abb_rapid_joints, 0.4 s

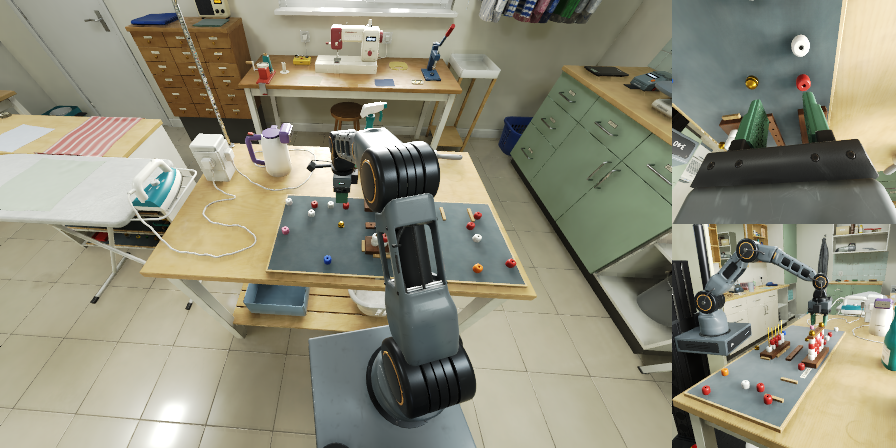R joints -4 39 80 0 61 -73, 595 40 111, -1 0 -100, 98 -22 -1, 44. Torso joints 510. Base. Camera 15 154 672, 63 -10 -77, -16 -99 0
MoveAbsJ [-4.3,39.4,80.0,-0.1,60.9,-72.8], vmax, fine, tool0;
g_MoveTo 44.3;
Set_torso [509.6];
Set_base [0.0,0.0,0.0];

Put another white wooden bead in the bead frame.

MoveAbsJ [-7.2,50.9,68.6,0.1,60.4,-70.0], vmax, fine, tool0;
Set_base [0.1,0.0,0.0];
